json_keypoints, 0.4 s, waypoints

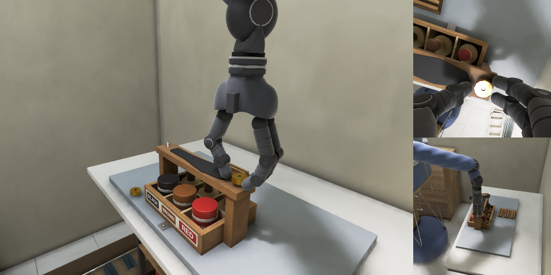R 736 -290 178, 0 1 -100, 30 -95 0, 31, tips 0 -28 177, 15 26 178, -15 26 178. Base. Camera 445 -565 376, 58 75 -31, 80 -60 3
{"arm": {"points": [736.0, -291.0, 298.4, 728.7, -265.8, 178.5, 744.2, -314.7, 178.3], "thumb": [0.0, -27.8, 176.9], "index": [15.2, 26.1, 178.1], "middle": [-15.2, 25.9, 178.1]}, "base": [0.0, 0.0, 0.000]}

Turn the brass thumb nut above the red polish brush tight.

{"arm": {"points": [735.7, -290.8, 298.8, 727.9, -266.4, 178.8, 745.0, -314.7, 178.8], "thumb": [0.0, -28.1, 177.0], "index": [15.2, 25.7, 178.1], "middle": [-15.2, 26.0, 178.0]}}
